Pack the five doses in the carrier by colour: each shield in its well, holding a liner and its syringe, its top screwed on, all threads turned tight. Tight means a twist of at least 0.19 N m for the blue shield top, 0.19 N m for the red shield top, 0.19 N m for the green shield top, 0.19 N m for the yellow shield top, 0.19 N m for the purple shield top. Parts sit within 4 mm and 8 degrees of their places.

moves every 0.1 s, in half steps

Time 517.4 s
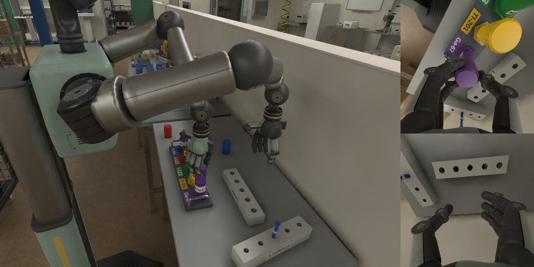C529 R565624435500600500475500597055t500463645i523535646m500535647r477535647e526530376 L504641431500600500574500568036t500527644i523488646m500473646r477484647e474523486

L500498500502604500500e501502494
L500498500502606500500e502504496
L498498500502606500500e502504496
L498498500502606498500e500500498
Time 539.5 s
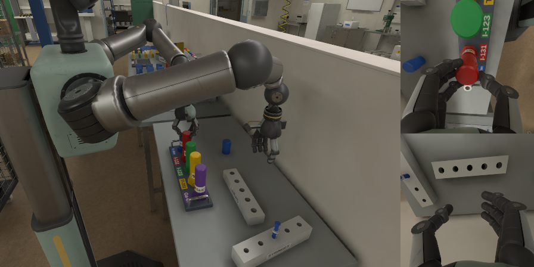C529 R565624436500600500475500597055t500463645i523535646m500535647r477535647e526530376 L488638493505600502402505483037t500528644i523484646m500473646r477491647e445534545

L498496496500514500500
L498496498500532500500e501494494
L498496498500556502500
L498496500500576502500
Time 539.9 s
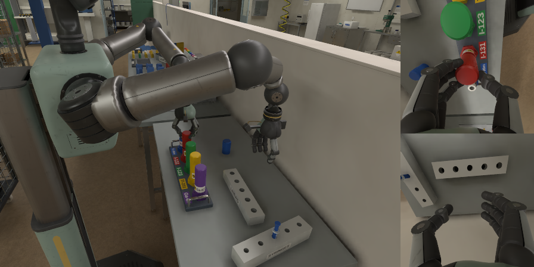C529 R565624435500600500475500597055t500463645i523535646m500535647r477535647e526530375 L488638493504600501400504506037t500528644i523484646m500473646r477491647e445533545

L500496500500592502500e500490496
L500496500502602504500
L500496498502608504500e507482487
L498496498502608504500
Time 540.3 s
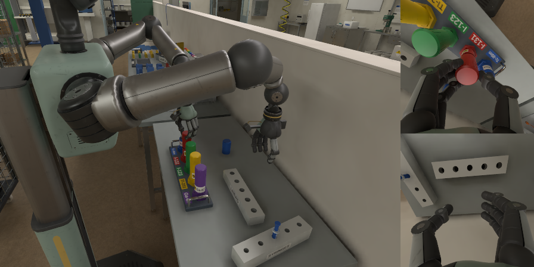C529 R565624435500600500475500597055t500463645i523535646m500535647r477535647e526530375 L488638493502600499430502571037t500528644i523484646m500473646r477491647e444530544

L498496498504608504500
L498496498504608502500e514482479
L498496498504608502500
L498496498504610502500
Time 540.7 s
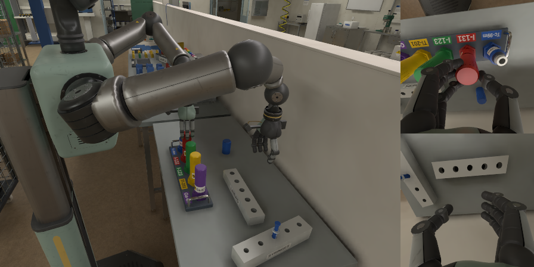C529 R565624435500600500475500597055t500463645i523535646m500535647r477535647e526530375 L488639493500600499503501600037t500528645i523484646m500473646r477491647e446526541

L498496498502608500500e509484483
L498496498502606500500
L498496498504606500500
L498496498504608500500e506502496
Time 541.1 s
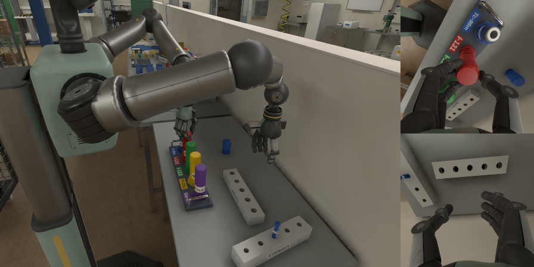C529 R565624435500600500475500597055t500463645i523535646m500535647r477535647e526530375 L488639492500600500566501575037t500528645i523484646m500474646r477491647e447523538

L498496498502610500500
L498496498502608498500
L498496498502608498500e502500500
L496494498502608498500
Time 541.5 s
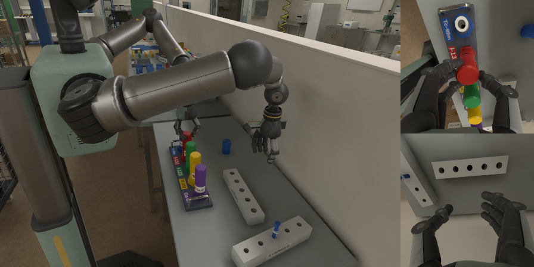C529 R565624435500600500475500597055t500463645i523535646m500535647r477535647e526530376 L488639492500600500600500504037t500528645i523484646m500474646r477491647e447523538

L498494498502608500500
L498494498502608500500e502500498
L498494498502608498500
L498494498500608498500
